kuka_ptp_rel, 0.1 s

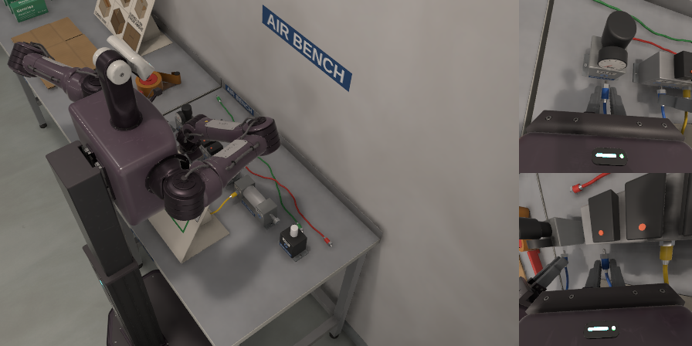R joints 84 -10 -119 96 -35 -27 10, 321 226 68, 21 49 -85, 0 -87 -50, 16. L joints 86 114 -134 130 -13 -17 -96, 322 360 69, 54 -14 -83, 1 -98 18, 16. Torso joints 831. Base. Camera -245 -933 1513, 38 50 -78, 80 -60 1

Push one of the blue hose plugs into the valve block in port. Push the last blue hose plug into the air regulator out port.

R: PTP_REL {A1 -1.54, A2 -0.10, A3 0.22, A4 -0.89, A5 -0.30, A6 -1.30, A7 -1.27}
R: GRIP(0.0)
L: PTP_REL {A1 -0.52, A2 -1.47, A3 -2.54, A4 -1.05, A5 4.80, A6 0.46, A7 -1.27}
L: GRIP(0.0)
SET_torso({t1 1.5})
